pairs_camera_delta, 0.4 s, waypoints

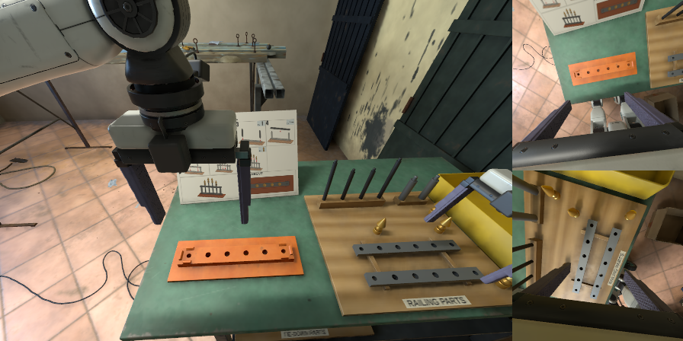R 441 162 432, -17 75 64, 18 66 -73, 128. L -89 71 320, 0 78 63, 100 -1 1, 128. Base. Camera 526, 0 -78 -63

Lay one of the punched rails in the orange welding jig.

R: position x=-36 y=-19 z=+47 rotation rx=-2.4 ry=+11.9 rz=-2.6 | L: position x=-3 y=+1 z=+0 rotation rx=+0.5 ry=+0.6 rz=+0.1 | base forward=+0 left=+0 turn_left=+0.0
